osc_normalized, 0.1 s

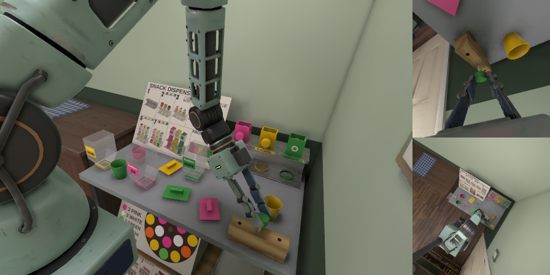R 353 -248 107, -18 -67 -72, 97 -26 -1, 30. Base. Camera -32 -270 506, 80 37 -48, 45 -89 5

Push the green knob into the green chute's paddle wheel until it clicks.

[0.010, 0.000, 0.140, 0.044, -0.040, -0.041, 1.00, 0.000, 0.000, 0.000]
